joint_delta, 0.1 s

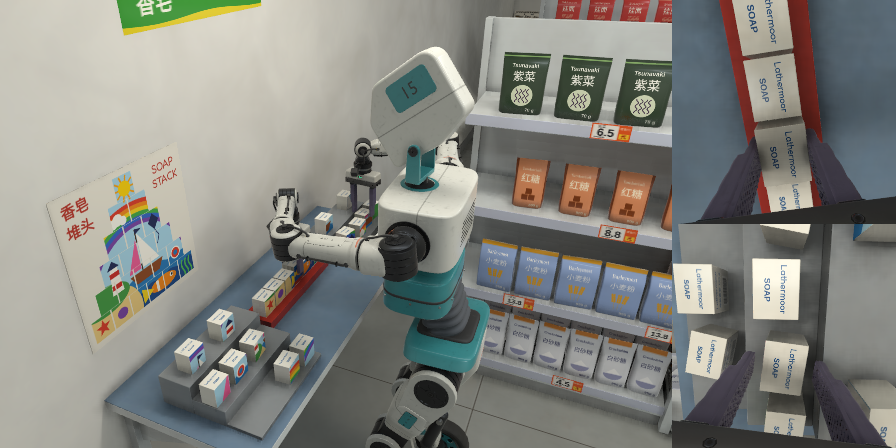R joints 97 80 -101 101 -89 87 -61, 408 -454 116, -1 0 -100, 99 -15 -1, 66. L joints 83 -1 -89 64 83 -88 -26, 503 -44 80, 0 0 -100, 100 -2 0, 46. Torso joints 365. Base. Camera -263 1269 1059, 37 -80 -48, -91 -41 -2

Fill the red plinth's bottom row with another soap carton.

R490500494500495483500500 L497499477496507523499494 B500500500
